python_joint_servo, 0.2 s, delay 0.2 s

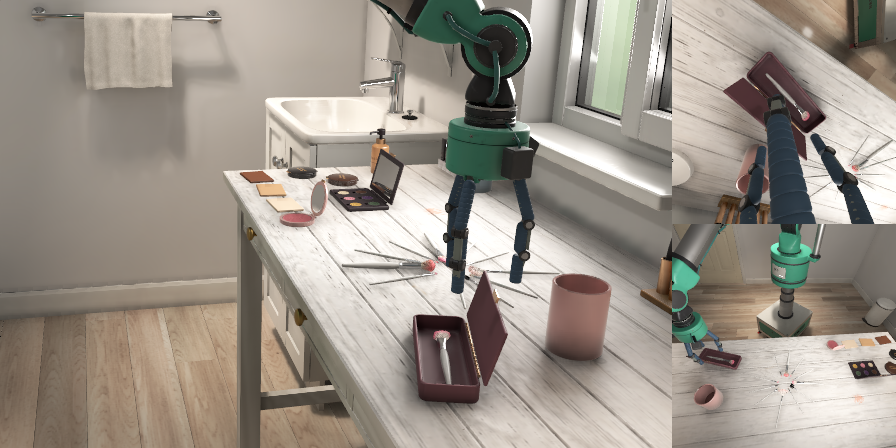R joints -16 57 15 45 0 63 80, 970 271 134, 0 0 -100, -90 -44 0, 90. Torso joints 163. Camera 1306 -740 529, -45 84 -30, 87 48 4
arm.servo_j([-0.280, 0.990, 0.271, 0.786, 0.002, 1.098, 1.395])
arm.gripper.move(0.090)
torso.move(0.163)

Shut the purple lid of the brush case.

arm.servo_j([-0.280, 0.998, 0.283, 0.792, 0.002, 1.071, 1.394])
